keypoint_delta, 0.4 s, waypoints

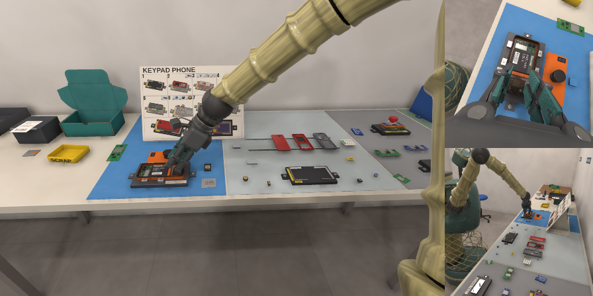R -146 407 537, -58 81 -3, -4 0 100, 32. Base. Camera 470, 0 56 83, 100 0 0

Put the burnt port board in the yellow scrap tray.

R500514500499501517501501483 B500500500
